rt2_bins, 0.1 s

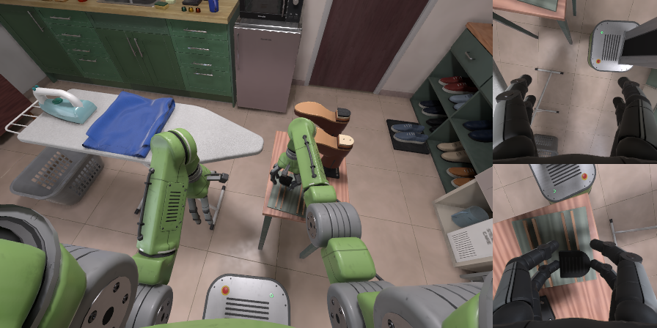R 519 -108 89, -21 8 -97, 37 93 0, 46, tips 18 -31 147, 18 31 147, -18 32 147, -18 -32 147. L 362 151 226, 3 -13 -99, -100 -2 -3, 126, tips 18 74 147, 18 -74 147, -18 -74 147, -18 74 147. Base. Camera 104 7 811, 56 5 -83, 9 -100 0

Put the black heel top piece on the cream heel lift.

0 127 124 134 128 128 114 161 128 128 128 128 128 128 128 128 128 128 128 128 128 128 128 128 128 128 0 128 128 128 128 128 128 128 128 128 128 128 128 128 128 128
